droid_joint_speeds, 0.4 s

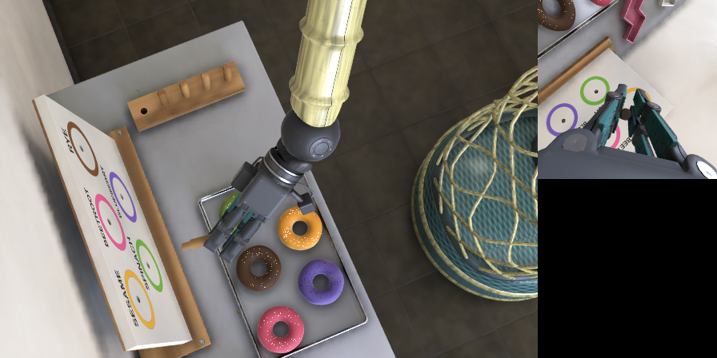R joints 128 12 29 111 4 29 -148, 845 24 260, 73 40 -55, 30 54 79, 14. Torso joints 772. Camera 843 234 1428, -8 -24 -97, -95 32 0

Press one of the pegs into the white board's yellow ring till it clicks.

[-0.07, -0.21, -0.10, -0.33, -0.46, -0.24, 0.01, 1.00, 0.001]
